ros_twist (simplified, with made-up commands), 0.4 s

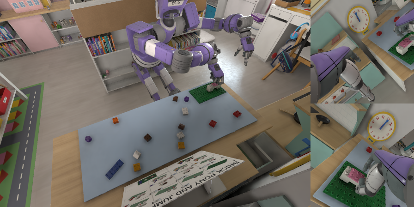R 479 86 77, 1 0 -100, 97 -25 1, 13, tips 17 28 105, 18 66 106, 6 45 63, -10 43 56. L 500 311 162, 0 0 -100, -90 43 0, 71, tips 15 12 123, 15 -104 124, 6 -44 74, -10 -41 66. Base. Camera 789 -665 753, -51 38 -77, 65 76 -5

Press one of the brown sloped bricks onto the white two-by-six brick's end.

right_twist: {linear: {x: 0.000, y: 0.000, z: 0.073}, angular: {x: 0.00, y: 0.00, z: 0.00}}
right_gripper: {position: 0.028}
right_thumb: {thumb_x: -0.003, thumb_y: -0.021, thumb_z: 0.003}
right_index: {index_x: -0.001, index_y: 0.023, index_z: 0.003}
right_middle: {middle_x: 0.000, middle_y: -0.002, middle_z: 0.023}
right_ring: {ring_x: 0.000, ring_y: -0.008, ring_z: 0.022}
left_twist: {linear: {x: 0.000, y: 0.000, z: 0.000}, angular: {x: 0.00, y: 0.00, z: 0.00}}
left_gripper: {position: 0.071}
left_thumb: {thumb_x: 0.000, thumb_y: 0.000, thumb_z: 0.000}
left_index: {index_x: 0.000, index_y: 0.000, index_z: 0.000}
left_middle: {middle_x: 0.000, middle_y: 0.000, middle_z: 0.000}
left_ring: {ring_x: 0.000, ring_y: 0.000, ring_z: 0.000}
cmd_vel: {linear: {x: 0.000, y: 0.000}, angular: {z: 0.000}}
